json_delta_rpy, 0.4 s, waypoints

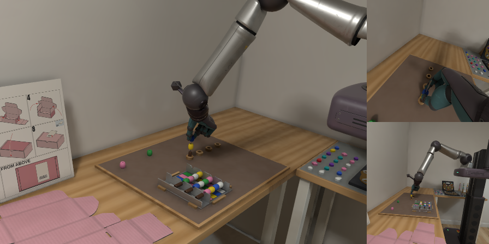R 611 67 97, 38 0 -93, 0 -100 0, 4, tips 16 33 124, 16 59 125, 7 45 62, -10 43 56, -22 42 51. Base. Camera -160 971 593, 63 -69 -35, -71 -69 9

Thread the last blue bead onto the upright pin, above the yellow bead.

{"arm": {"position": {"x": -0.4, "y": 0.9, "z": -9.0}, "rotation": {"roll": 0.1, "pitch": 0.1, "yaw": 0.0}, "grip": 0.00, "thumb": {"thumb_x": 0.5, "thumb_y": 7.5, "thumb_z": -2.0}, "index": {"index_x": 0.5, "index_y": -6.5, "index_z": -2.0}, "middle": {"middle_x": 0.0, "middle_y": 0.0, "middle_z": -0.1}, "ring": {"ring_x": -0.1, "ring_y": 0.3, "ring_z": -0.2}, "little": {"little_x": 0.3, "little_y": 0.0, "little_z": 0.0}}, "base": {"forward": -0.1, "left": 0.0, "turn_left": 0.0}}
